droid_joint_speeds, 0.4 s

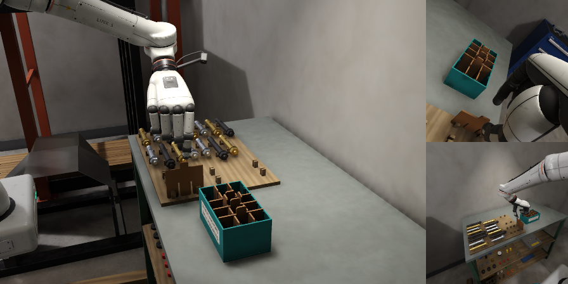R joints -4 13 102 -69 95 88, 563 -118 150, -1 -8 -100, -16 -98 8, 22, tips 21 36 176, 22 96 178, 9 62 105, -14 57 94, -30 56 85. Torso joints 497. Base. Camera 284 -982 553, 35 85 -40, 92 -39 -3

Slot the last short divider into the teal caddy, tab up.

[-0.02, 0.02, 0.03, 0.01, -0.04, 0.06, 0.84, 0.000, 0.000, 0.000, 0.000, 0.000, 0.000, 0.000, 0.000, 0.000, 0.000, 0.000, 0.000, 0.000, 0.000, 0.000, 0.000, 0.000, 0.000, 0.000]
